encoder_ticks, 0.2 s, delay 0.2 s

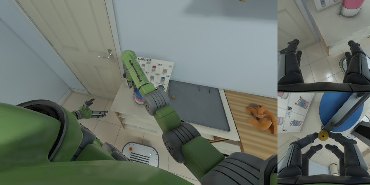R joints -38 45 33 25 47 -130 -127, 550 173 189, 0 0 -100, -85 -52 0, 23, tips 19 -21 146, 18 19 146, -18 12 144, -18 -12 144. L joints 73 -60 79 80 89 -121 37, 329 375 133, 69 -24 -68, -44 -89 -13, 126, tips 18 74 147, 18 -74 147, -18 -74 147, -18 74 147. Torso joints 758. Base. Camera 102 17 773, 55 12 -83, 21 -98 0
1613,2566,2423,2327,2580,574,608,23,19,-21,146,18,19,146,-18,12,144,-18,-12,144,2874,1365,2944,2963,3060,673,2466,126,18,74,147,18,-74,147,-18,-74,147,-18,74,147,758,0,0,2048

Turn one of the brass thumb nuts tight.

1622,2635,2421,2196,2513,682,1142,8,19,-12,143,18,7,142,-18,5,141,-18,-5,142,2874,1364,2944,2964,3060,672,2466,126,18,74,147,18,-74,147,-18,-74,147,-18,74,147,758,0,0,2048
